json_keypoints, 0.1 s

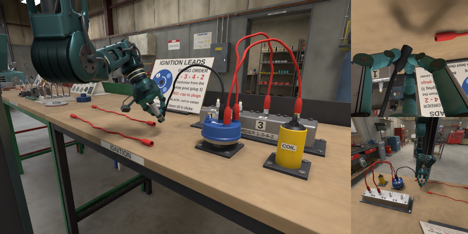R 343 212 68, 53 27 -80, 10 92 38, 6, tips 0 -26 152, 4 2 151, -3 2 150. Base. Camera 103 -427 234, 42 87 -25, 90 -43 0
{"arm": {"points": [278.6, 179.3, 164.5, 341.4, 200.1, 63.6, 344.1, 223.7, 73.3], "thumb": [0.0, -25.5, 152.0], "index": [3.8, 2.2, 150.9], "middle": [-3.0, 1.7, 150.0]}, "base": [0.0, 0.0, 0.000]}

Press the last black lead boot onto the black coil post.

{"arm": {"points": [279.6, 118.3, 169.7, 330.1, 122.7, 57.9, 332.4, 172.2, 72.9], "thumb": [0.0, 5.6, 134.9], "index": [-29.1, -16.6, 117.7], "middle": [28.7, -16.8, 118.0]}, "base": [0.1, 0.0, 0.000]}
